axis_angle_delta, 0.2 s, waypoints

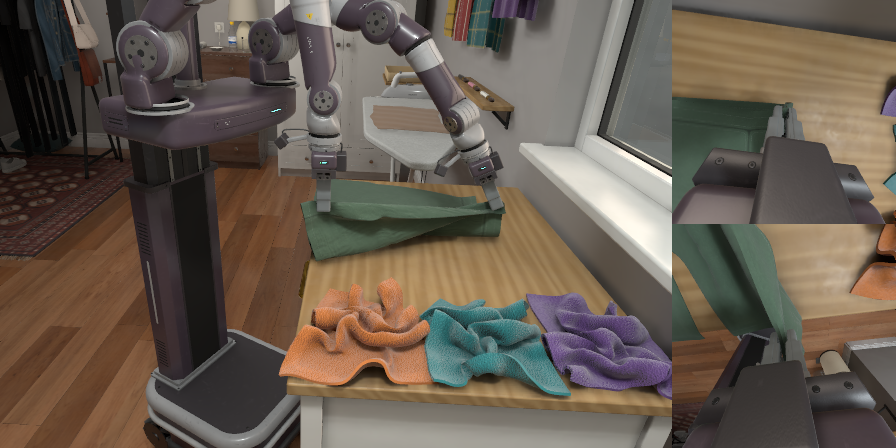R 360 -45 287, 1 0 -100, 52 -85 0, 11. L 658 253 259, 47 15 -87, 37 -93 3, 7. Base. Camera 832 -830 680, -44 79 -43, 86 50 3

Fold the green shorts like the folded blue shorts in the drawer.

right position: -0.8 1.8 2.0; rotation: -0.05 0.28 -0.96 0.8; gripper: 0.6
left position: -1.0 2.0 1.0; rotation: -0.63 -0.75 -0.22 1.5; gripper: 0.4
base: 0.0 0.0 0.0
